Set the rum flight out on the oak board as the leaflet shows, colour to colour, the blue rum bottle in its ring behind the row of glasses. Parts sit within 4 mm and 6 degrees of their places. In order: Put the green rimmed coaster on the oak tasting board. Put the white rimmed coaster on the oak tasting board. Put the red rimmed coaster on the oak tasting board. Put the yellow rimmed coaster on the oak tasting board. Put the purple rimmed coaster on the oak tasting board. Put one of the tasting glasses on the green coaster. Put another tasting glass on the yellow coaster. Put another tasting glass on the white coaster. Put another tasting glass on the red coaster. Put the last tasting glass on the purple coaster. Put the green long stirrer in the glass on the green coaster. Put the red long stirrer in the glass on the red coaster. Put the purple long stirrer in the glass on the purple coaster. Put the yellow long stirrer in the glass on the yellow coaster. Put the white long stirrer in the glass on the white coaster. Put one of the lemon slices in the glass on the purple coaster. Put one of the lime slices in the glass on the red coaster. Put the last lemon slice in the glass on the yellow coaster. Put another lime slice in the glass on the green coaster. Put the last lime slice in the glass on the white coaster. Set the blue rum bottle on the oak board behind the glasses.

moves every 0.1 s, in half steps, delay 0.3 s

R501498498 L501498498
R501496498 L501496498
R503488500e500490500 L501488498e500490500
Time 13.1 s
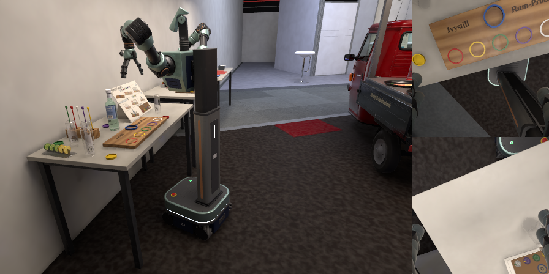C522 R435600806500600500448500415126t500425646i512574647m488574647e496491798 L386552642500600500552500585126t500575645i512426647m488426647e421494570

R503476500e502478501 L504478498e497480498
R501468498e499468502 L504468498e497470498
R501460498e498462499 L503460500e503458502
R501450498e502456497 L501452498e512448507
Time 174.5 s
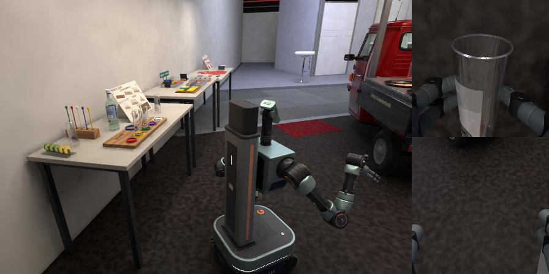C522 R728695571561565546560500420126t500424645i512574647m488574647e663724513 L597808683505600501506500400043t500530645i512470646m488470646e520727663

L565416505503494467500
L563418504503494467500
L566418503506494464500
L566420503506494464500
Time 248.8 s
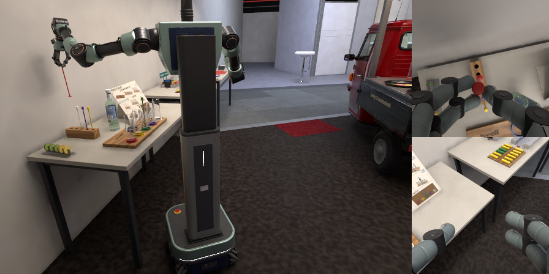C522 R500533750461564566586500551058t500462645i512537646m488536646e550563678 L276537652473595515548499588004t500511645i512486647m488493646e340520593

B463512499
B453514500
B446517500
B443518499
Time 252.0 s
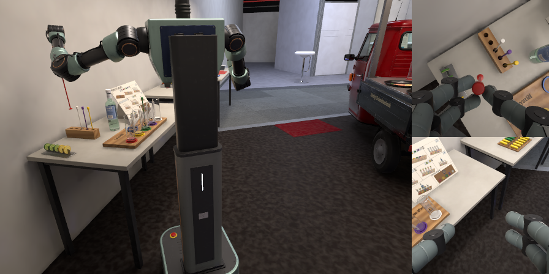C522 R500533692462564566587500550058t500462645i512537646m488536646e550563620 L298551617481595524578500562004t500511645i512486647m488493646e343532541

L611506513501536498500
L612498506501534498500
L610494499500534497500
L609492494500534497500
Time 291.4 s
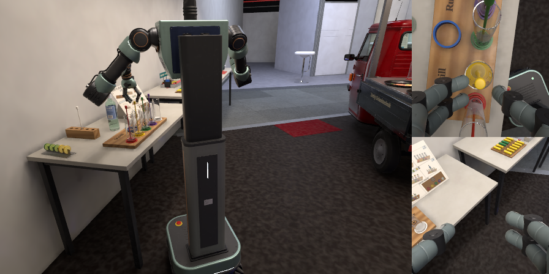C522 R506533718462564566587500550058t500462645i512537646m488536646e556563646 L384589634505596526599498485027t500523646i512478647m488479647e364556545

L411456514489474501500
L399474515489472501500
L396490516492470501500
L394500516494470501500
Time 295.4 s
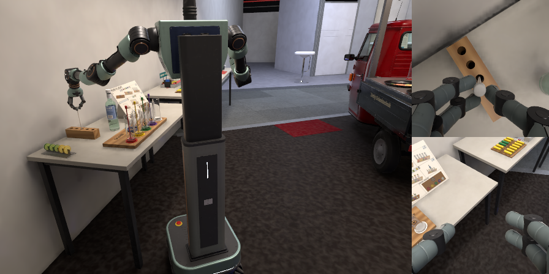C522 R506533718462564566587500550058t500462645i512537646m488536646e556563646 L285605649480595523575500566005t500512646i512487647m488494646e358544584

hold
L503496500
hold
hold
hold
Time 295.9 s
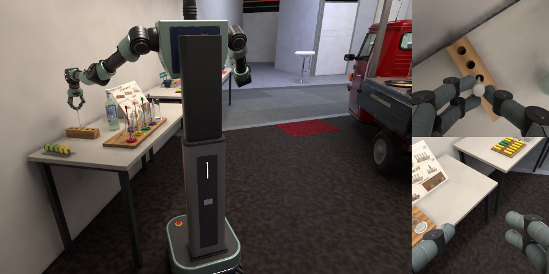C522 R506533718462564566587500550058t500462645i512537646m488536646e556563646 L286605649480595523575500566004t500511646i512487648m488494646e358544584

L504484498
L503472500
L501464498
L502458497
L502450497
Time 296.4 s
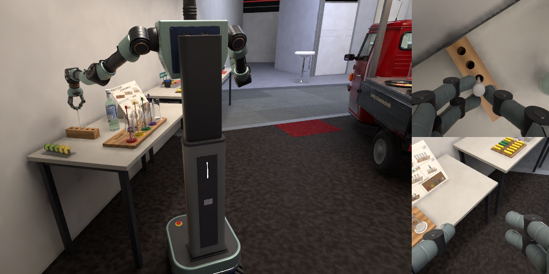C522 R506533718462564566587500550058t500462645i512537646m488536646e556563646 L286603650479595523575500566004t500511646i512487648m488494646e358544584

L503444500
L503440505500502500500
L507440513500504500500
L515432530500506500500
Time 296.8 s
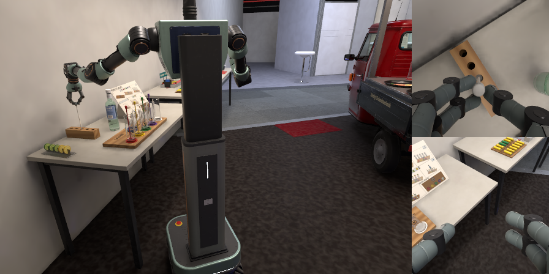C522 R506533718462564566587500550058t500462645i512537646m488536646e556563646 L286594650479595523575500566004t500511646i512487648m488494646e356542582

L523424548500510500500
L531422557500512500500
L538422562500512500500
L541420565500512500500
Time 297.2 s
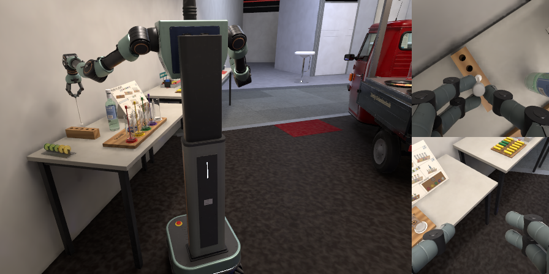C522 R506533718462564566587500550058t500462645i512537646m488536646e556563646 L287581655480595524577500563004t500511646i512487648m488494646e356537588

L546424564500514500500
L552430563500514500500
L558432566500512500500
L564438568500512500500
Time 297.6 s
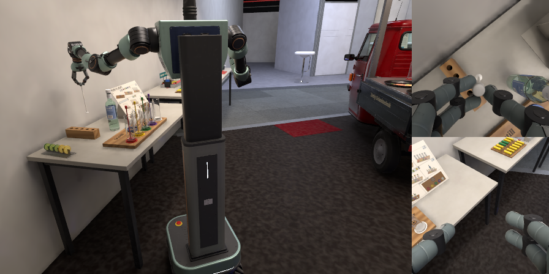C522 R506533718462564566587500550058t500462645i512537646m488536646e556563646 L295564669483595526583500556004t500511646i512487648m488494646e360530601

L569446567500512500500
L576454562500510500500
L582458561500510500500
L582464557500510500500
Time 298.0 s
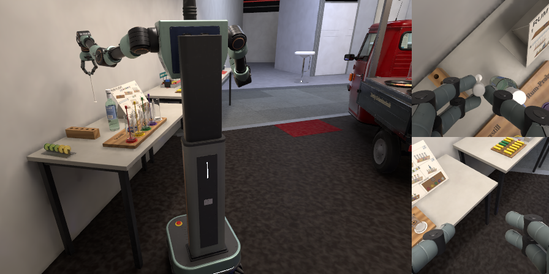C522 R506533718462564566587500550058t500462645i512537646m488536646e556563646 L307551684486595527588500547004t500511646i512487648m488494646e366522613

L588470556500508500500
L591478553502508501500
L593482550502508501500
L597488548500508500500
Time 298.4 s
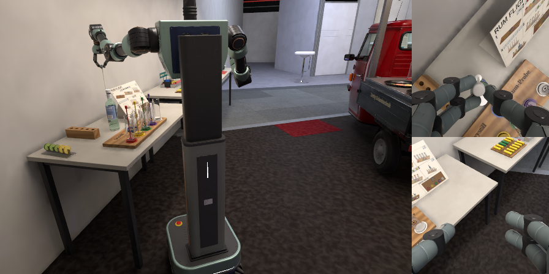C522 R506533718462564566587500550058t500462645i512537646m488536646e556563646 L325543698488595528591500541004t500511646i512487648m488494646e375518623

L597490545500508500500
L596494542501506498500
L600498540501506498500
L603504534500506500500
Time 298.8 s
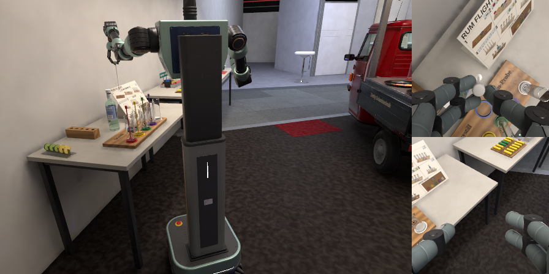C522 R506533718462564566587500550058t500462645i512537646m488536646e556563646 L345540710489595529594501535004t500511646i512487648m488494646e386519629

L603508530500506500500
L604512526
L606518517500504500500
L603528504
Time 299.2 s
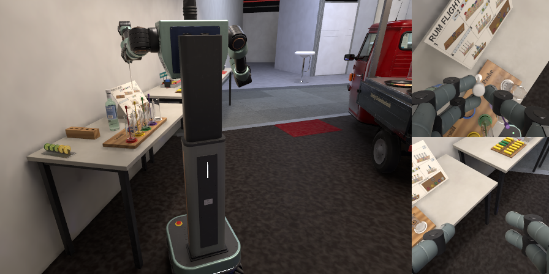C522 R506533718462564566587500550058t500462645i512537646m488536646e556563646 L367540719490595529595500531004t500511646i512487648m488494646e398520634

L596532491501502498500
L580538479
L561540474
L538534477
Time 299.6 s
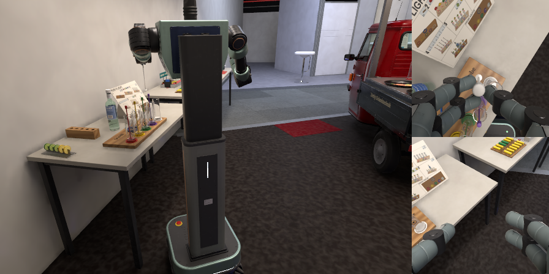C522 R506534718462564566587500550058t500462645i512537646m488536646e556563646 L389545722491595530596500529004t500511646i512487648m488494646e411529636

L518524484
L506514489
L499504494
hold
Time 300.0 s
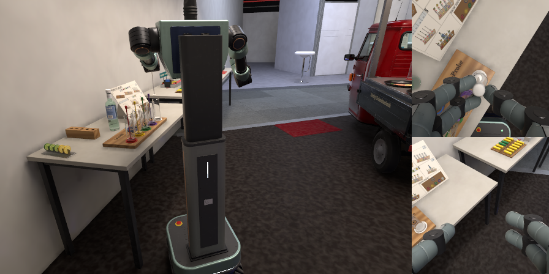C522 R506533718462564566587500550058t500462645i512537646m488536646e556563646 L401553718491595530596500528004t500511646i512487648m488494646e419539632

hold
hold
hold
L498498496
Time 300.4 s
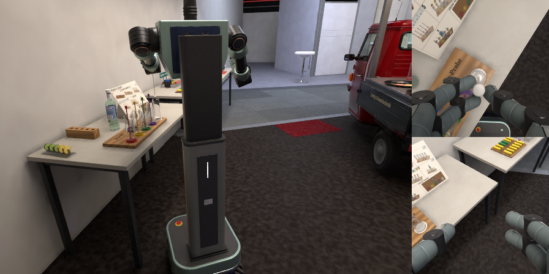C522 R506534718462564566587500550058t500462645i512537646m488536646e556563646 L402554717492595530596500528004t500511646i512487648m488494646e419539632

L497498495
hold
hold
hold
L502506494
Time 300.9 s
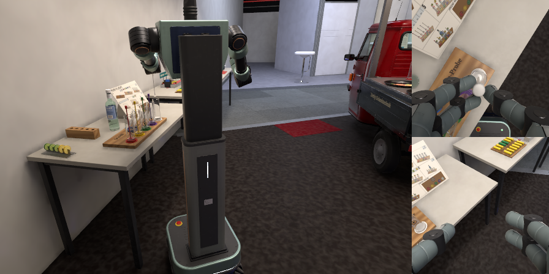C522 R506534718462564566587500550058t500462645i512537646m488536646e556563646 L401554717492595530596500528004t500511646i512487648m488494646e419539632

L505514491
L503518492
L501518496
L500522497
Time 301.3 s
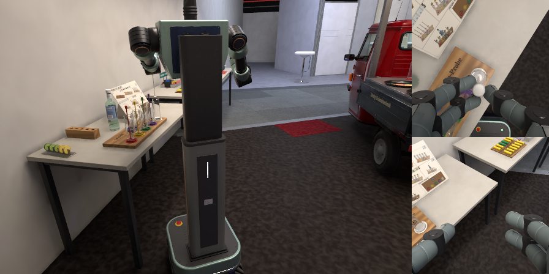C522 R506534718462564566587500550058t500462645i512537646m488536646e556563646 L402556717492595530596500528004t500511646i512487648m488494646e420541631

L500526497
L500538497
L500552497
L501568496
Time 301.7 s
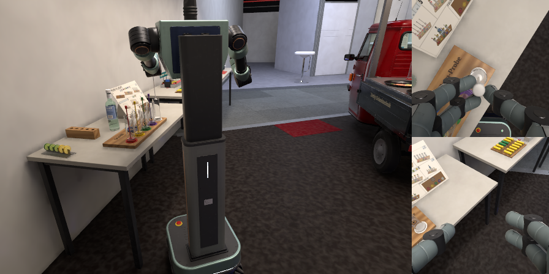C522 R506534718462564566587500550058t500462645i512537646m488536646e556563646 L402561717492595530596500528004t500511646i512487648m488494646e420544630

L499574494
L498580493
L496578492
L496568492
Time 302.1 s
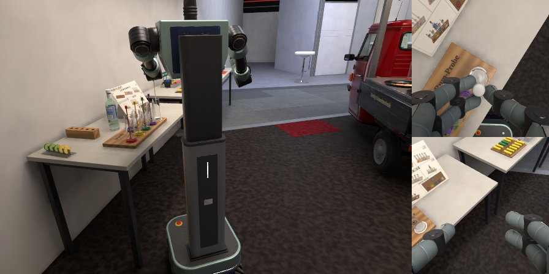C522 R506534718462564566587500550058t500462645i512537646m488536646e556563646 L402576716492595530596500528004t500511646i512487648m488494646e421550626

L496558492
L498538493
L499524494
L500516497
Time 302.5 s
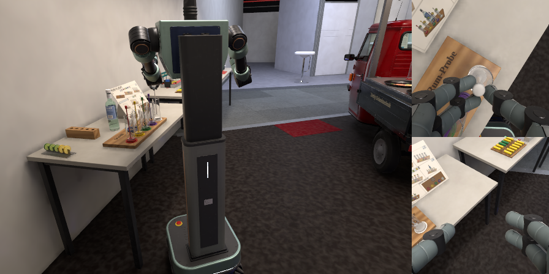C522 R506533718462564566587500550058t500462645i512537646m488536646e556563646 L402591715492595530596500528004t500511646i512487648m488494646e421555622

L498510499
L500504497
Lt500498499i500504498
L500502497t500499500i500501500
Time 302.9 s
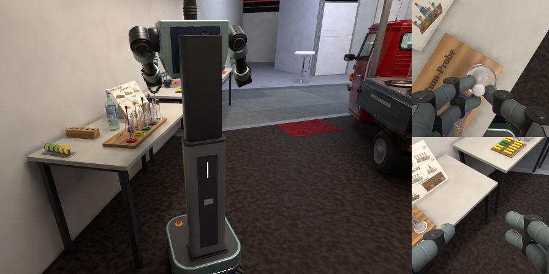C522 R506533718462564566587500550058t500462645i512537646m488536646e556563646 L402596715492595530596500528004t500511646i512487648m488494646e421556621

Lt500501500i500499500m500499500
L498502496t500502500i500498500m500497500
Lt500504500i500497500m500496500
Lt500505500i500495500m500495500
Lt500508500i500493500m500489501
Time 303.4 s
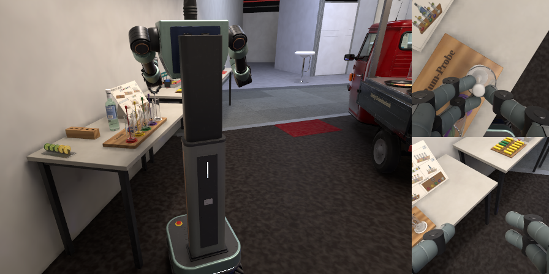C522 R506533718462564566587500550058t500462645i512537646m488536646e556563646 L402596715492595530596500528005t500512646i512486648m488493646e421557621

Li500495499
Li500498499
Lm500496500
hold
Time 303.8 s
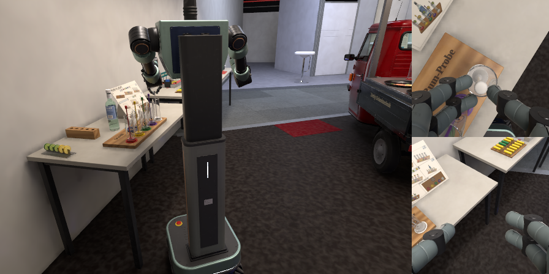C522 R506534718462564566587500550058t500462645i512537646m488536646e556563646 L401596715492595530596500528018t500519646i512481648m488486646e421557621

hold
hold
hold
hold
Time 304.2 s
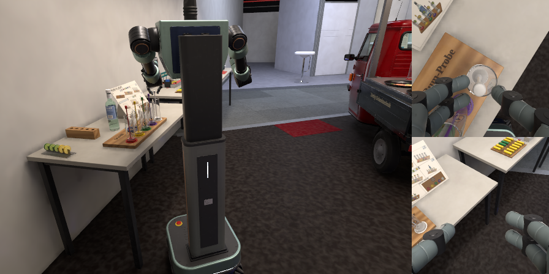C522 R506534718462564566587500550058t500462645i512537646m488536646e556563646 L402596715492595530596500528024t500521646i512480647m488480647e421557621

hold
hold
L501484493
L501470488t500495500i500504500m500504500
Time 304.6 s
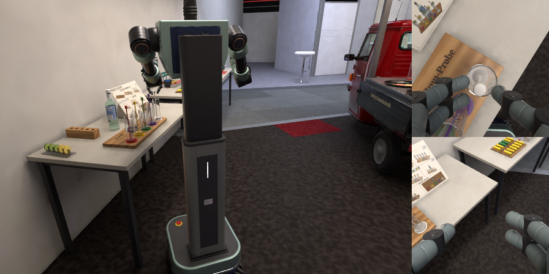C522 R506534718462564566587500550058t500462645i512537646m488536646e556563646 L402596715492595530596500528024t500521646i512480647m488480647e421557621

L500464484t500495498i500503499m500503499
L493466477500502500500t500489496i500508498m500508498
L476476466497504500500t500497499i500502500m500502500
L456490456497506500500t500492497i500506498m500506498
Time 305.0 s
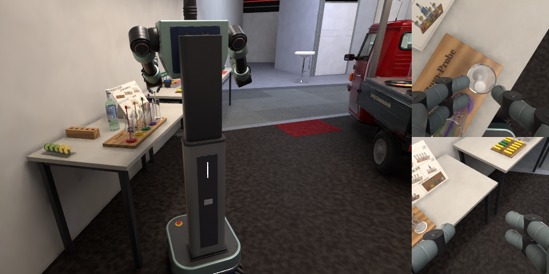C522 R506534718462564566587500550058t500462645i512537646m488536646e556563646 L402592714492595530596500528021t500519646i512481647m488482647e422557620

L438500444498508499500t500504502i500499501m500499501
L426506432496510499500
L420508427496512499500
L419510429496514499500
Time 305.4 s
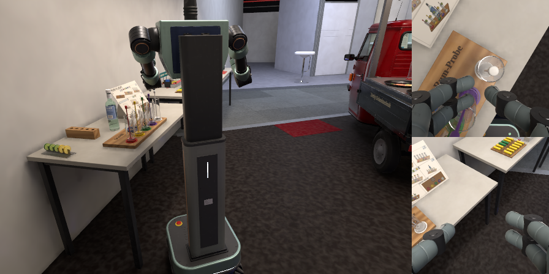C522 R506534718461564566586500550058t500462645i512537646m488536646e556563646 L395588706492595530597500525008t500512643i512486645m488487645e416562615

L419512429494512498500
L417514428494512498500
L420518430493512499500
L420520430493512499500
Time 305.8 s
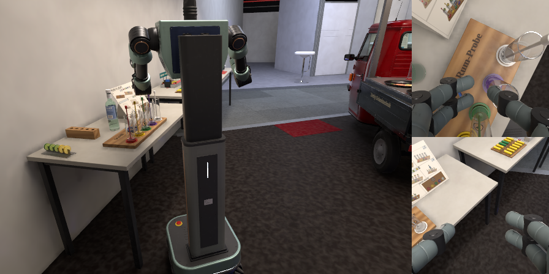C522 R506533718461564566586500550058t500462645i512537646m488536646e556563646 L378591691496596527599500516015t500517645i512485646m488485646e400567604

L419522432493512499500
L416526432490512500500
L421530436490512500500
L420538437487512500500
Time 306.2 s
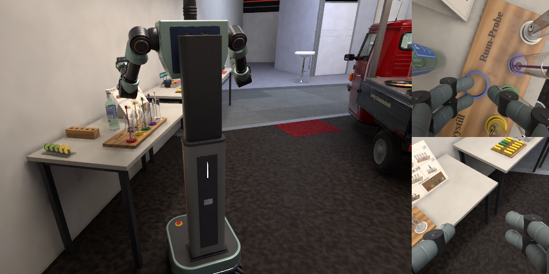C522 R506533718461564566586500550058t500462645i512537646m488536646e556563646 L360595676499597522600500507015t500517645i512485646m488485646e384567591

L423544440486514502500
L426548442484512500500
L430554443483512502500
L435556444483512502500
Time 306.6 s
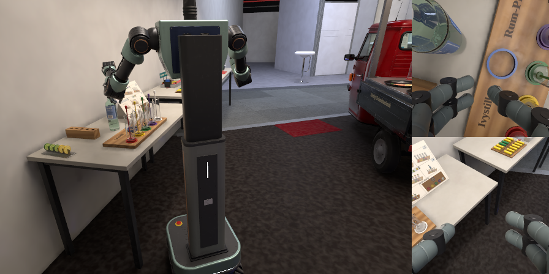C522 R506533718462564566586500550058t500462645i512537646m488536646e556563646 L343603662501599514600500497015t500517645i512485646m488485646e373562582

L440556438485510503500
L443552430486510505500
L446546420489510504500
L449538412492510501500
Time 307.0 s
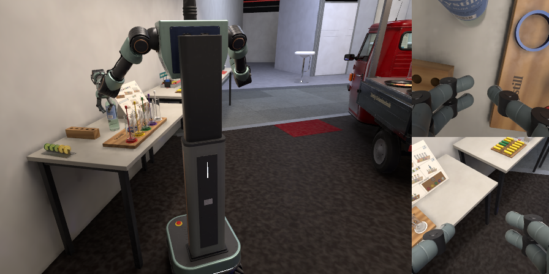C522 R506533718462564566587500550058t500462645i512537646m488536646e556563646 L327616650501600501599499488015t500517645i512485646m488485646e369559581

L453530407496508502500
L457524403499508502500
L459516400500508500500
L460512398503508500500
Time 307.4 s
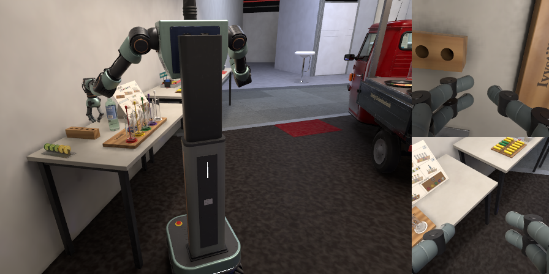C522 R506533718462564566586500550058t500462645i512537646m488536646e556563646 L315625632499600494598499481015t500517645i512485646m488485646e365558572

L460510398503508500500
L462508399503508500500
L463506398504508498500
L466504400506506499500
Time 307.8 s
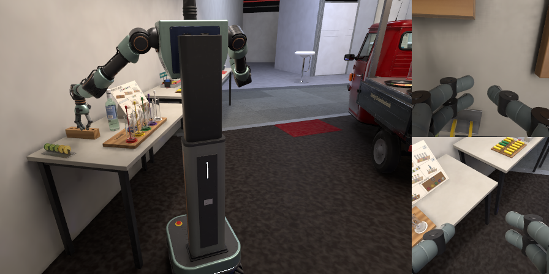C522 R506533718462564566586500550058t500462645i512537646m488536646e556563646 L306630610499600495597500475015t500517645i512485646m488485646e360552555

L470504408506506499500
L476504423504506498500
L483506446
L490506464503502500500
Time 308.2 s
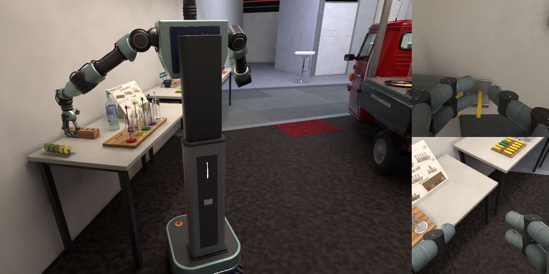C522 R506533718462564566586500550058t500462645i512537646m488536646e556563646 L298632589499600498595500470015t500517645i512485646m488485646e355543542

L498504483
hold
hold
hold
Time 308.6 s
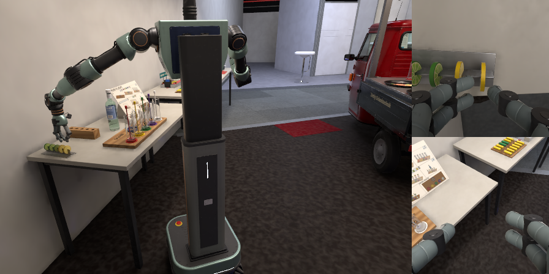C522 R506533718462564566587500550058t500462645i512537646m488536646e556563646 L294633579500600500594500467015t500517645i512485646m488485646e355541540

hold
hold
L507496501
hold
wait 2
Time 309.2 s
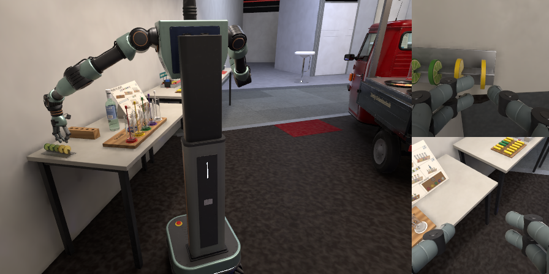C522 R506533718462564566587500550058t500462645i512537646m488536646e556563646 L294633579500600500594500467015t500517645i512485646m488485646e355540540

L503508500
L503522500
L504532498
L503534500
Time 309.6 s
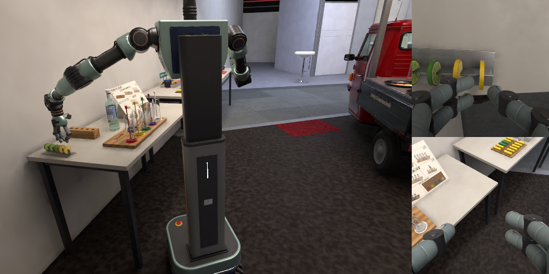C522 R506533718462564566587500550058t500462645i512537646m488536646e556563646 L294634579500600500594500467015t500517645i512485646m488485646e355541540

L503528500
L503520500
L502508497
hold
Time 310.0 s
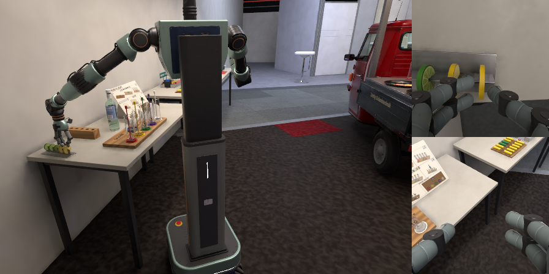C522 R506533718462564566587500550058t500462645i512537646m488536646e556563646 L295642579501600500594500467015t500517645i512485646m488485646e358547545

hold
Lt500496500i500504500m500504500
Lt500495500
Li500505500m500505500
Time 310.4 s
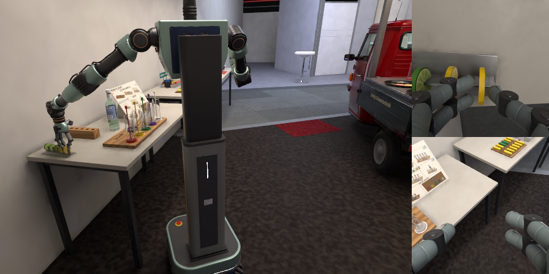C522 R506533718462564566587500550058t500462645i512537646m488536646e556563646 L295643579500600500594500467015t500517645i512485646m488485646e358548546

Lt500495500i500505500m500505500
Lt500495500i500505500m500505500
Lt500495500i500505500m500505500
Lt500498499i500501499m500501499
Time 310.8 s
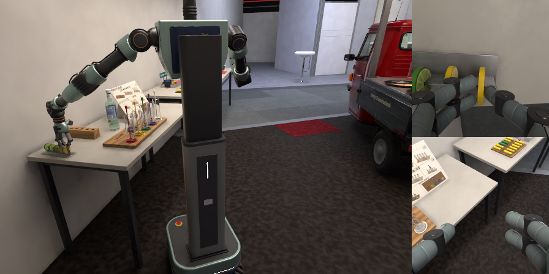C522 R506533718462564566587500550058t500462645i512537646m488536646e556563646 L295643579500600500594500467005t500512645i512489646m488490647e358548546

L503498500t500495497i500503498m500503498
Li500504498m500504498
Lt500494497i500505498m500505498
hold
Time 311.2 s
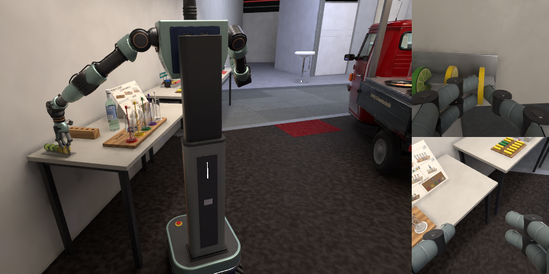C522 R506533718462564566587500550058t500462645i512537646m488536646e556563646 L295643579500600500594500467003t500511646i512490647m488491647e358548546

hold
L503484500
L503468500
L501456498
L506456502
